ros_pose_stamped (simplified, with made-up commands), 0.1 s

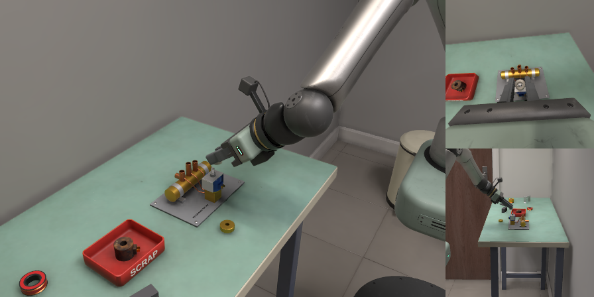R 437 460 116, 78 0 -62, 0 -100 0, 21. Camera 37 1046 560, 47 -71 -52, -83 -55 0
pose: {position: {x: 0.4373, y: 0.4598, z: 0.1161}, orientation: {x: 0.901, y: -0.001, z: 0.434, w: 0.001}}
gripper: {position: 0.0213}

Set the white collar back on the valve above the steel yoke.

pose: {position: {x: 0.4462, y: 0.4604, z: 0.1056}, orientation: {x: 0.901, y: 0.000, z: 0.435, w: 0.001}}
gripper: {position: 0.0154}
